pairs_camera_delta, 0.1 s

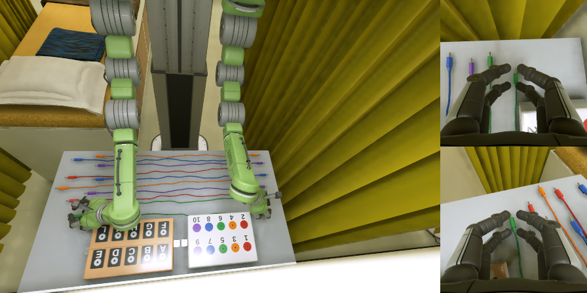R -488 231 718, -86 16 48, 15 -83 54, 9, tips 18 -13 147, 18 12 147, -18 12 147, -18 -12 147. L 173 240 818, 40 47 79, 3 85 -52, 9, tips 18 13 147, 18 -12 147, -18 -12 147, -18 12 147. Base. Camera 851, 16 -52 -84

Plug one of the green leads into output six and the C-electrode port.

R: position x=-5 y=+10 z=+15 rotation rx=-0.4 ry=+0.6 rz=-0.2 grip=+1 thumb thumb_x=+0 thumb_y=+0 thumb_z=+0 index index_x=+0 index_y=+0 index_z=+0 middle middle_x=+0 middle_y=+0 middle_z=+0 ring ring_x=+0 ring_y=+0 ring_z=+0 | L: position x=+0 y=+1 z=+0 grip=+1 thumb thumb_x=+0 thumb_y=+0 thumb_z=+0 index index_x=+0 index_y=-1 index_z=+0 middle middle_x=+0 middle_y=+0 middle_z=+0 ring ring_x=+0 ring_y=+0 ring_z=+0 | base forward=+0 left=+0 turn_left=+0.0
